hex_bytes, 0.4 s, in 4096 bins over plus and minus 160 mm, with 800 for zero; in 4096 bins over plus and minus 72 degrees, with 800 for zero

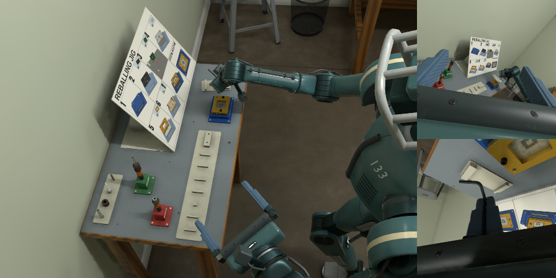R -61 1153 1058, -25 78 58, -70 27 -66, 3. L -40 794 390, -54 7 84, 79 -30 53, 110. Base. Camera 1240, -7 82 57, 100 9 0

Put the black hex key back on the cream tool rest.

7987AE9857C58CE424FFF800800800800800800000800800800
